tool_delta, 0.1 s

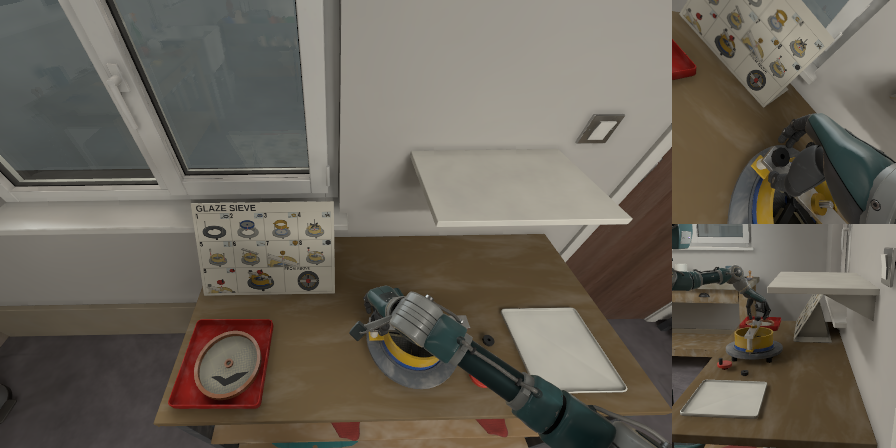R 99 671 334, 1 100 0, -28 1 96, 46, tips 15 17 124, 24 77 125, 6 77 125, -10 41 63, -22 39 57. Base. Camera 821, 0 71 71, 100 0 0

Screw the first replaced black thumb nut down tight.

R500500500500500500501t500500500i500501500m501500500r500500502l501500502 B500500500
